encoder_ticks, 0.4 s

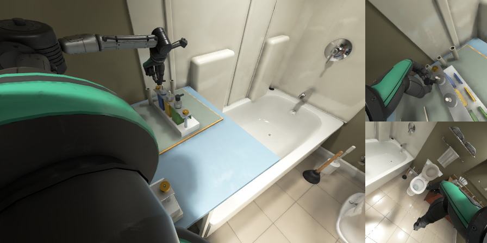R joints 97 72 -42 93 81 -107 16, 423 -420 512, 0 0 -100, 100 0 0, 96, tips 15 -12 123, 21 106 124, 4 106 125, -13 107 122, -28 104 102. L joints 11 100 -18 95 61 -81 92, 392 630 219, 0 1 -100, -11 -99 -1, 16, tips 15 -31 124, 24 -62 125, 6 -61 125, -10 -43 56, -22 -41 51. Torso joints 352. Base. Head 50 42. Camera 69 63 554, 46 57 -69, 76 -65 -3
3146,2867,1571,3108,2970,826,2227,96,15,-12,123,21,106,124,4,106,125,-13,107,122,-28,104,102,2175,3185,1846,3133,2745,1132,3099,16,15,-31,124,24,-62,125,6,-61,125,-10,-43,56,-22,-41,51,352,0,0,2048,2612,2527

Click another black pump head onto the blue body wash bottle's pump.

3132,2861,1590,3105,2963,821,2224,96,15,-12,123,21,106,124,4,106,125,-13,107,122,-28,104,102,2398,2891,1877,3021,2460,837,3064,0,16,-47,119,23,-55,123,6,-52,121,-11,-43,56,-21,-41,51,352,0,0,2049,2611,2526
